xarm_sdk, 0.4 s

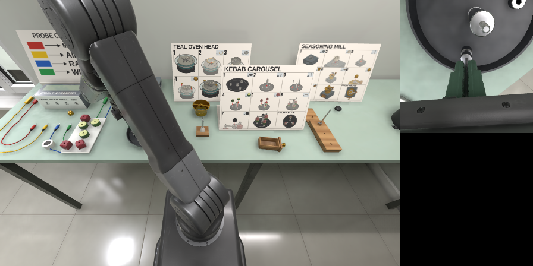R 425 308 938, 0 0 -100, -70 -71 0, 5. Base. Head 0 50. Camera -92 2 1506, 64 0 -77, 0 -100 0
arm.set_servo_cartesian([425.5, 308.4, 938.2, -180.0, -0.1, -44.5])
arm.set_gripper_position(36)
base.move(0.0, 0.0, 0.0)
head.move(-0.1, 50.0)

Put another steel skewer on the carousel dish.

arm.set_servo_cartesian([425.5, 308.4, 929.5, -179.9, 0.0, -44.5])
arm.set_gripper_position(0)
base.move(0.0, 0.1, 0.0)
